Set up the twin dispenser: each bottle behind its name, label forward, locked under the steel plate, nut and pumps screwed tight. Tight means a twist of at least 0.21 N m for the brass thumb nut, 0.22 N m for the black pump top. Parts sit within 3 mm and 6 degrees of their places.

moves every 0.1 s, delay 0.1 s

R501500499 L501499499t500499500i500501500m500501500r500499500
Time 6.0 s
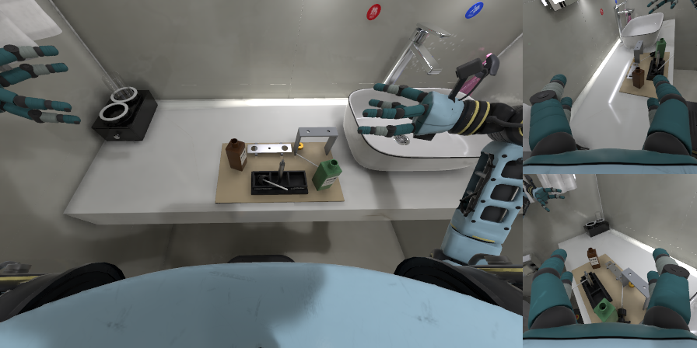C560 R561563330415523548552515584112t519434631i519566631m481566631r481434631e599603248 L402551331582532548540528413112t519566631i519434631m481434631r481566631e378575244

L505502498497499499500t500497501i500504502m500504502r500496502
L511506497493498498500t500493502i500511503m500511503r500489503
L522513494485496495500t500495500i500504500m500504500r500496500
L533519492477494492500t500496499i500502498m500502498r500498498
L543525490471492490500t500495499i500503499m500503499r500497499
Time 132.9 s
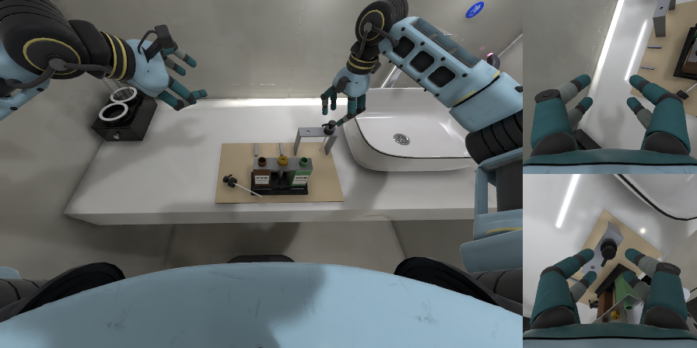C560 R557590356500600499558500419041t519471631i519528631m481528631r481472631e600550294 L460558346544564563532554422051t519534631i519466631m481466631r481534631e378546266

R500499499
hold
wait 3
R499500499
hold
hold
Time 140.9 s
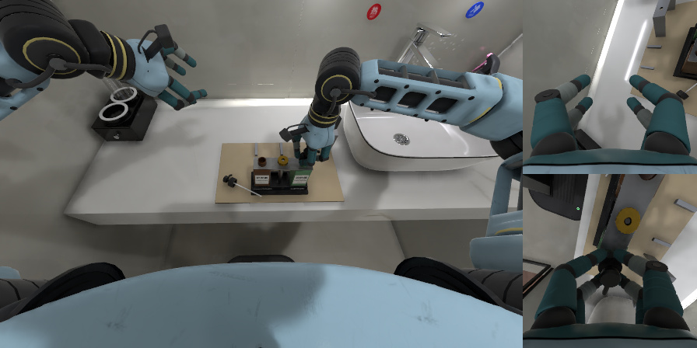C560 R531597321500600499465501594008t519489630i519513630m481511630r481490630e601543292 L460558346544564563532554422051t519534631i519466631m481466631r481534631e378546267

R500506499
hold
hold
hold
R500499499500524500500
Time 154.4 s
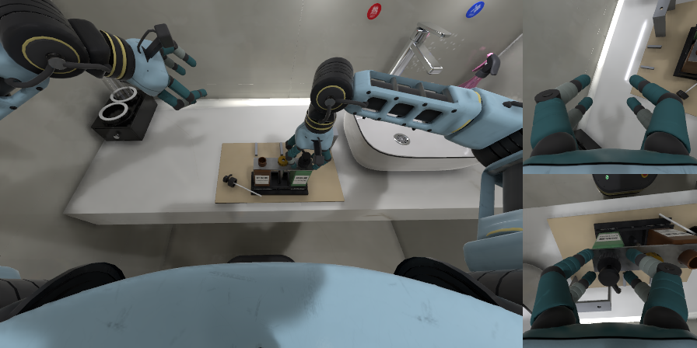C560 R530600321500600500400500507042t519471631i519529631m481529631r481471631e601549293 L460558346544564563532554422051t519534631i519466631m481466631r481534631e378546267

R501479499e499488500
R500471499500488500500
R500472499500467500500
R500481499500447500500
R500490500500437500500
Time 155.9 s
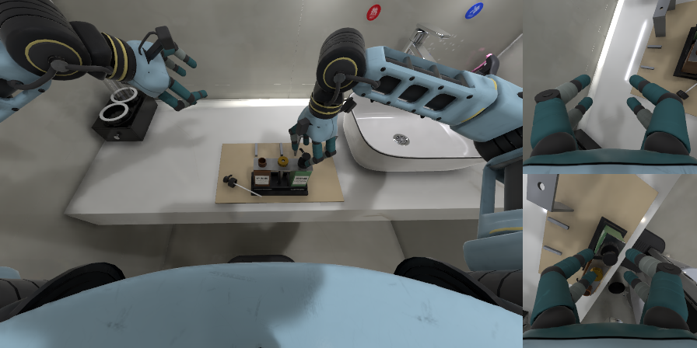C560 R530590321500600500564500423042t519471631i519529631m481529631r481471631e600547294 L460559346544564563532554422051t519534631i519466631m481466631r481534631e378546267

R501500499500435500500
R500499499500435501500
R500499499500434501500
R500499499500434501500
R501507498501446500500e502501499
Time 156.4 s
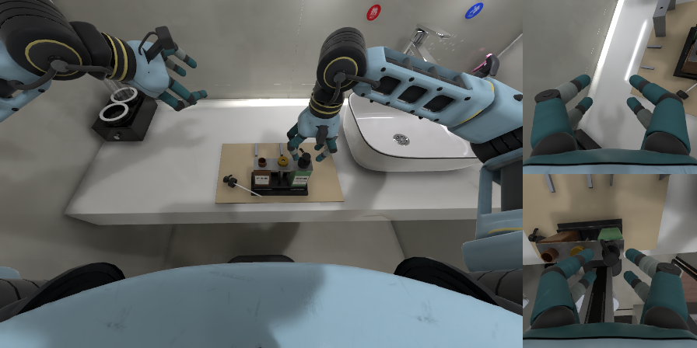C560 R530590321500600500599500514042t519471631i519529631m481529631r481471631e600549294 L460559346544564563532554422051t519534631i519466631m481466631r481534631e378546267

R501520498501468500500
R501527499t500505500i500495500m500495500r500505500
R500525499
R500517499t500505500i500495500m500495500r500505500
R500510499t500502500i500498500m500498500r500502500
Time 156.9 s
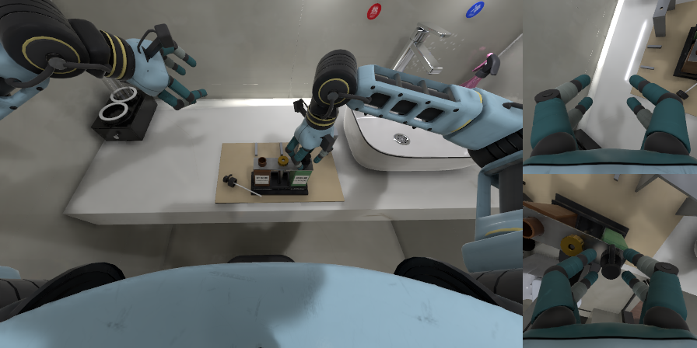C560 R530599320500600500591500541033t519476631i519524631m481524631r481475631e601551293 L460558346544564563532554422051t519534631i519466631m481466631r481534631e378546267

R500505499t500504499i500494499m500494499r500506499
R500502499500500500500t500505500i500495500m500495500r500505500
Rt500505500i500495500m500495500r500505500
Rt500504500i500496500m500496500r500504500
Rt500505500i500496500m500495500r500504500
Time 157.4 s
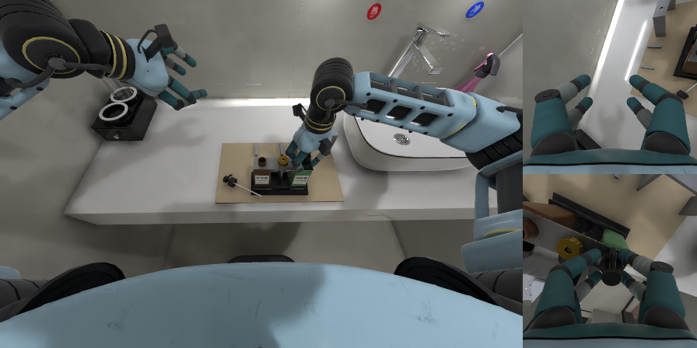C560 R530600320500600500591500541020t519482631i519518631m481518631r481482631e601552293 L460558346544564563532554422051t519534631i519466631m481466631r481534631e378546267

Rt500505500i500495500m500495500r500504500
Rt500504500i500498500m500500501r500504500
Rt500505500i500501500m500501500r500504500
Rt499500500r500504500
Rt500499500r500505500
R501500499500511500500r500502500
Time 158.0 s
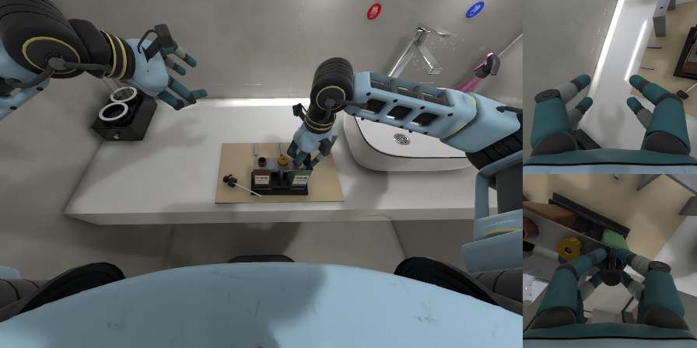C560 R530600320500600500591500541015t518487631i519518631m481518632r481487631e601552293 L460558346544564563532554422051t519534631i519466631m481466631r481534631e378546267

R501500499500531500500t500505499i500493498m500492498r500505498
R501501499500549500500t500509497i500488496m500487495r500510495
R500501499500558500500t500510497i500486495m500486495r500512495
R500500499500561500500t500509496i500486495m500487495r500512494
R500500499500561500500t500509496i500485494m500487495r500513494
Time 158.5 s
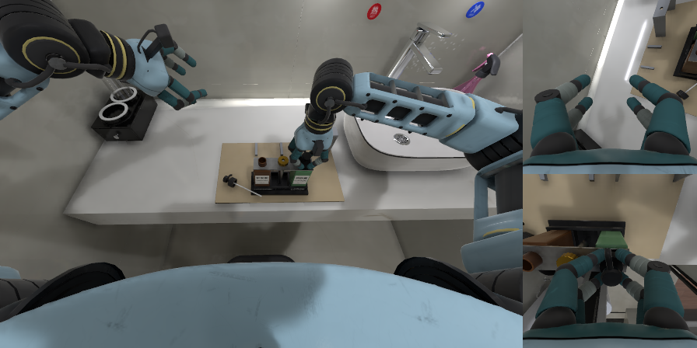C560 R530600321500600500599500484009t519490631i519515630m481514630r481490630e601553293 L460558346544564563532554422051t519534631i519466631m481466631r481534631e378546267

R501500498500561500500
R501499498500561500500
R500499498500561500500t499509496e501497500
R500499498500561500500
R500499498500561500500
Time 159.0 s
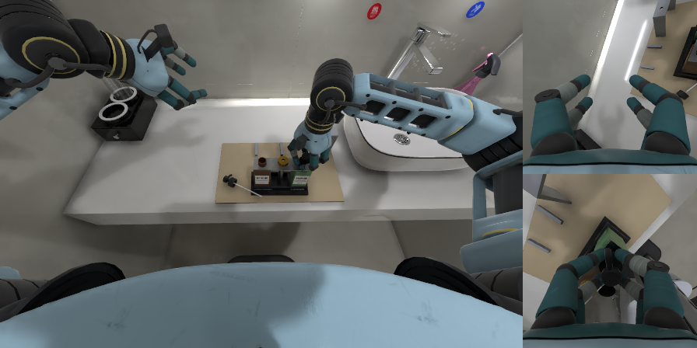C560 R530600320500600500545500411008t519490630i519514630m481512630r481491630e601552292 L460558346544564563532554422051t519534631i519466631m481466631r481534631e378546266

R500499498500561500500
R500499498500550500500
R499499498500530500500
hold
R499499498500503500500
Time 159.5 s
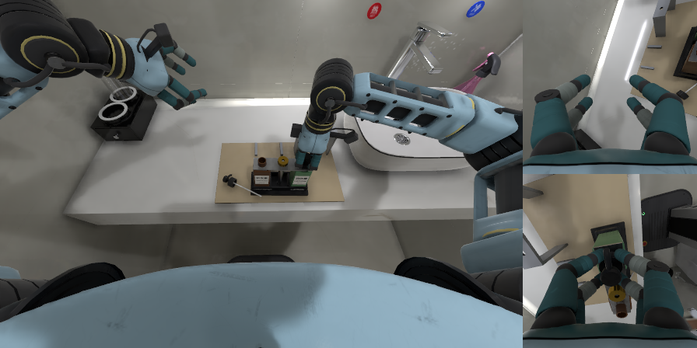C560 R530600320500600500475500403008t519490630i519514630m481512630r481491630e601553293 L460558346544564563532554422051t519534631i519466631m481466631r481534631e378546266

hold
hold
R499500498500521500500
R499500498500539500500
R499500498500537500500
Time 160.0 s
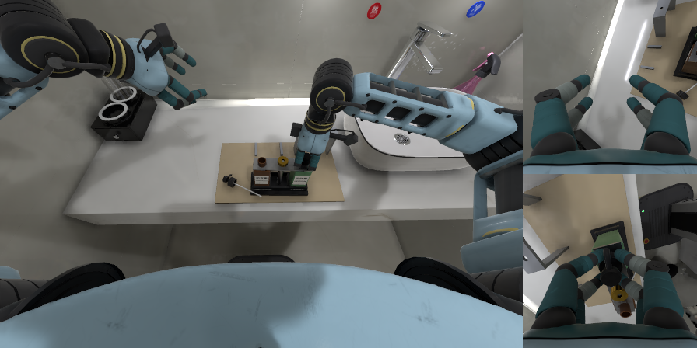C560 R530600320500600500461500408008t519489630i519513630m481512630r481491630e601553293 L460558346544564563532554422051t519534631i519466631m481466631r481534631e378546267

R499500499500521500500
Ri501488494m501489495r501511495
Ri501489495
hold
R499499499500497500500 L500500499499499499500
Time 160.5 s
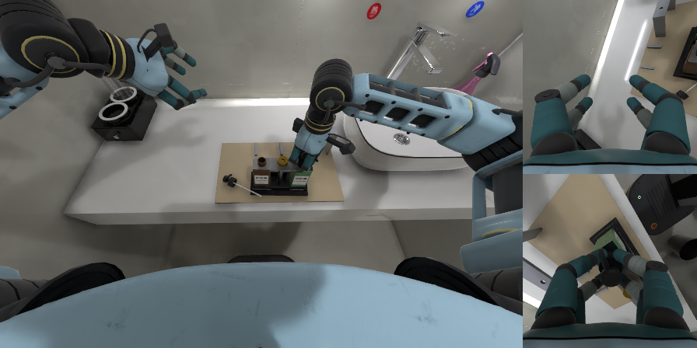C560 R530601321500600500439500421007t519489630i519512630m481513630r481492629e600553293 L460558346544564563532554422051t519534631i519466631m481466631r481534631e378546267

R499499499500483500500 L501505497496496497500
R499499499500469500500t499508497i501492497m501491497r501508497 L502510495491492495500m500501500r500499500
R499499499500472500500t500502499i500497499m500497499r500503499 L503519492484484491500
R499498499t500498500i500500499m500502500r500500499 L504526489478477487500t500499500i500502500m500502500r500498500
R500491499500494500500t499495500i500501499m500505500r500498499 L506533486473470485500i500501500m500501500r500499500
